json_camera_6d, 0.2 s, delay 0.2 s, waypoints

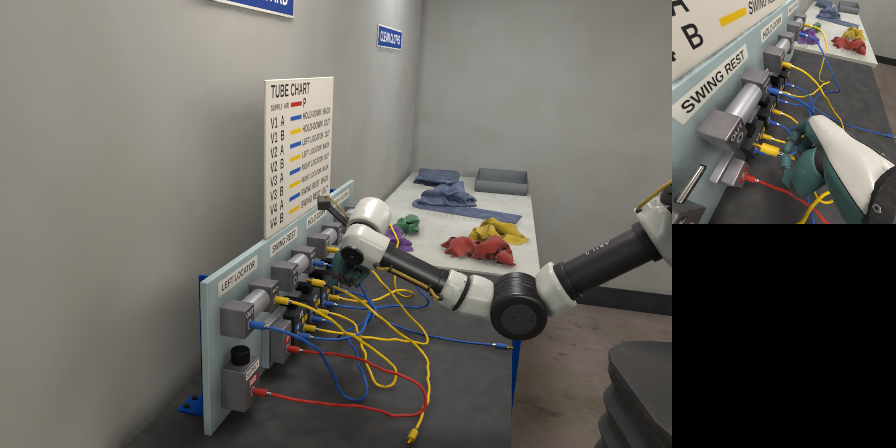R -18 139 1273, -52 82 22, 30 -7 95, 0, tips 15 44 106, 18 59 109, 7 45 63, -10 43 56, -22 42 51. Base. Camera 1510, 3 -96 -26
{"arm": {"position": [-0.018, 0.139, 1.273], "rotation": [-0.800, -0.563, 0.210, 0.298, -0.069, 0.952], "gripper": 0.000, "thumb": [0.015, 0.044, 0.106], "index": [0.018, 0.059, 0.109], "middle": [0.007, 0.045, 0.063], "ring": [-0.010, 0.043, 0.056], "little": [-0.022, 0.042, 0.051]}, "base": [0.000, 0.000, 0.000]}

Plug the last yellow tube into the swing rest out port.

{"arm": {"position": [-0.022, 0.138, 1.276], "rotation": [-0.801, -0.562, 0.207, 0.301, -0.079, 0.951], "gripper": 0.000, "thumb": [0.022, 0.067, 0.087], "index": [0.024, 0.036, 0.090], "middle": [0.007, 0.045, 0.064], "ring": [-0.010, 0.044, 0.056], "little": [-0.022, 0.042, 0.051]}, "base": [0.000, -0.001, 0.001]}
